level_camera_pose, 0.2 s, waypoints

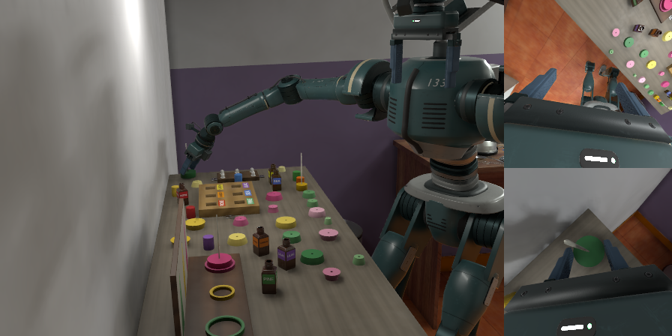R -256 519 1856, -52 82 24, 42 0 91, 57. L 317 120 995, 0 100 0, -58 0 82, 110. Base. Camera 554, -1 27 96, 100 4 0
R436630714448582524542500591057 L579530499500600500442500582110 B500500500

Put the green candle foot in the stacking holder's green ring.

R437623711449583524542500591054
